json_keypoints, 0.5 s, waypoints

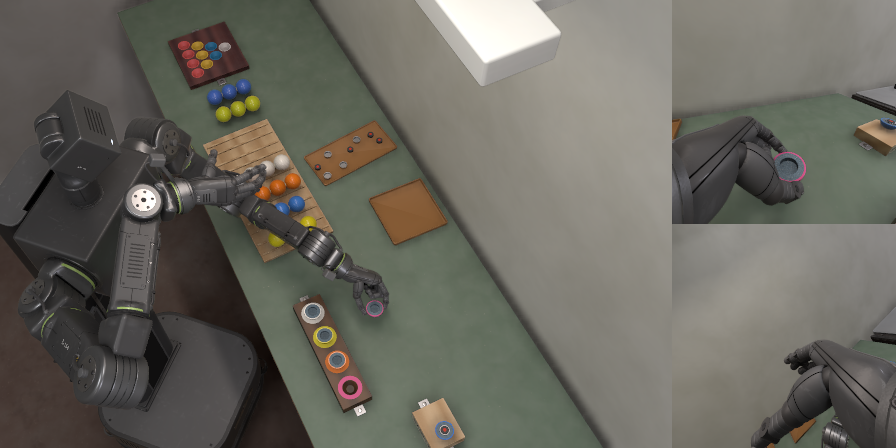R 346 112 585, 2 96 -28, 100 -3 -4, 81, tips 13 -10 103, 18 89 104, 3 90 105, -11 90 102, -24 88 86. L 609 143 80, 43 -55 -71, -81 -59 -3, 23, tips 12 -15 104, 12 -63 105, 5 -36 58, -8 -34 52, -18 -34 47. Base. Camera 844 -605 1729, -21 48 -85, 94 34 -3
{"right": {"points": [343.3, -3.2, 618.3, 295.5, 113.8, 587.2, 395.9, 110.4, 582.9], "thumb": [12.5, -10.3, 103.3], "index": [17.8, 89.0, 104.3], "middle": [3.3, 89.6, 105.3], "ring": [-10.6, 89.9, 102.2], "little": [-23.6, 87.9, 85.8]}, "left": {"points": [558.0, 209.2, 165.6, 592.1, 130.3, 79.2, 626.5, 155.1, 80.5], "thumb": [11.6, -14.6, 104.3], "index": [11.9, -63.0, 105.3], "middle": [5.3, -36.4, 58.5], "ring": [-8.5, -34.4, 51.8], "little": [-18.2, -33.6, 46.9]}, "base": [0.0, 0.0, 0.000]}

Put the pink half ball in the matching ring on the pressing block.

{"right": {"points": [343.3, -3.9, 618.3, 295.5, 113.1, 587.2, 396.0, 109.7, 582.9]}, "left": {"points": [581.8, 80.9, 163.6, 598.9, -2.1, 77.5, 625.0, 6.8, 78.6], "thumb": [12.5, -20.2, 103.6], "index": [12.5, -57.9, 104.8], "middle": [5.3, -36.4, 58.8], "ring": [-8.5, -34.1, 52.1], "little": [-17.8, -33.1, 47.5]}, "base": [0.2, -0.1, 0.000]}
